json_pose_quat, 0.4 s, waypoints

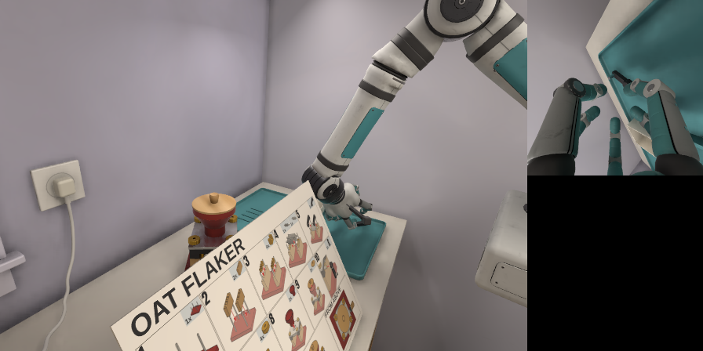R 497 -51 856, 0 -80 -60, 95 19 -25, 51, tips 0 -33 147, 32 -10 146, 20 27 147, -20 27 147, -32 -10 146. Base. Camera 166 722 1259, 62 -70 -36, -73 -68 4
{"arm": {"position": [0.497, -0.051, 0.856], "rotation": [0.263, 0.524, 0.724, -0.363], "gripper": 0.051, "thumb": [0.000, -0.033, 0.147], "index": [0.032, -0.010, 0.146], "middle": [0.020, 0.027, 0.147], "ring": [-0.020, 0.027, 0.147], "little": [-0.032, -0.010, 0.146]}, "base": [0.000, 0.000, 0.000]}

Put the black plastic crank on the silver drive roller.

{"arm": {"position": [0.498, -0.076, 0.835], "rotation": [0.261, 0.529, 0.723, -0.361], "middle": [0.019, 0.027, 0.147], "ring": [-0.019, 0.027, 0.146]}}
